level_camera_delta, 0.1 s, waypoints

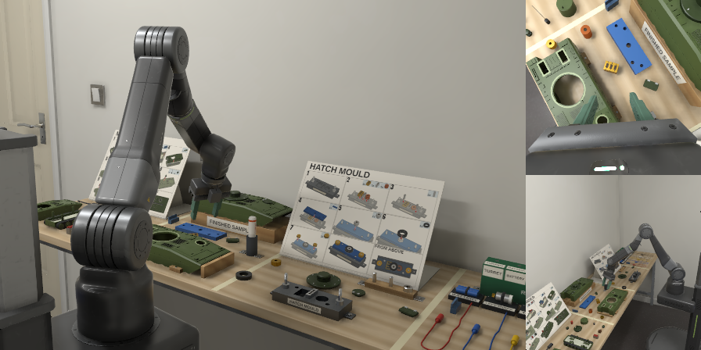R -161 475 1538, -21 91 36, 87 1 49, 58. Base. Camera 593, 1 22 97, 100 -2 0

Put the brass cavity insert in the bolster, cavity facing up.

R464525545507532503500 B500500500
